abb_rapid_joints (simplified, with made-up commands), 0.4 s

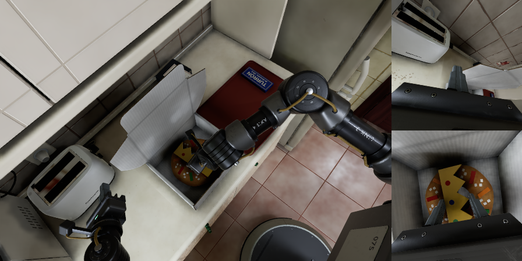R joints 109 3 -113 86 -66 -4 -8, 631 -39 64, 42 1 -91, 2 -100 0, 55. L joints 77 35 -37 91 -73 -29 -51, 728 220 257, 78 -41 -47, -14 -85 51, 0. Torso joints 695. Base. Camera 399 145 908, 32 -29 -90, -79 -61 -8
T_ROB_R: MoveAbsJ [108.9,3.1,-112.9,86.1,-65.8,-4.2,-7.6], v10, fine, tool0;
T_ROB_R: g_MoveTo 55.1;
T_ROB_L: MoveAbsJ [76.8,35.0,-36.5,90.9,-72.5,-28.9,-51.2], v10, fine, tool0;
T_ROB_L: g_MoveTo 0.0;
Set_torso [695.3];
Set_base [0.0,0.0,0.0];

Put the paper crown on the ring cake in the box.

T_ROB_R: MoveAbsJ [108.7,2.7,-114.3,86.1,-64.5,-4.4,-7.2], v20, fine, tool0;
T_ROB_R: g_MoveTo 66.1;
T_ROB_L: g_MoveTo 0.2;
Set_base [0.1,0.0,0.0];
